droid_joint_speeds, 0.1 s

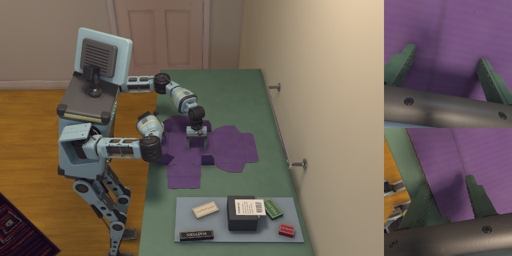R joints 112 17 -102 124 67 -63 29, 347 50 51, 27 36 -89, 96 -12 25, 47. L joints 104 10 -99 66 102 -71 -37, 553 1 17, 0 -23 -97, -100 0 0, 83. Torso joints 495. Base. Camera 543 -1541 1435, -1 77 -64, 100 0 -1

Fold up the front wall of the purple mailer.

[-0.04, 0.25, 0.18, -0.24, 0.60, 0.33, -0.70, 0.70, 0.00, 0.00, 0.00, 0.01, 0.00, 0.00, 0.01, 0.24, 0.000, 0.000, 0.000, 0.00]
